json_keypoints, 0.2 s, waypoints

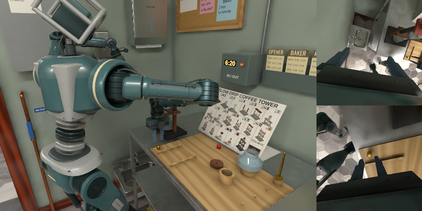R 314 -196 75, 0 0 -100, 91 -42 0, 31. L 511 226 348, 24 -19 -95, -40 -91 8, 110. Base. Camera -385 -722 566, 76 56 -33, 59 -81 -2
{"right": {"points": [314.3, -195.8, 195.0, 291.2, -184.7, 74.9, 337.8, -206.4, 75.0]}, "left": {"points": [482.5, 248.9, 462.2, 485.2, 166.6, 353.4, 536.7, 285.4, 342.5]}, "base": [0.0, 0.0, 0.000]}

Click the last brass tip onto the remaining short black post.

{"right": {"points": [315.6, -196.0, 156.5, 292.7, -184.8, 36.5, 339.5, -206.2, 36.6]}, "left": {"points": [482.9, 248.6, 462.9, 485.6, 166.3, 354.1, 537.2, 285.1, 343.1]}, "base": [-0.3, -0.1, 0.000]}
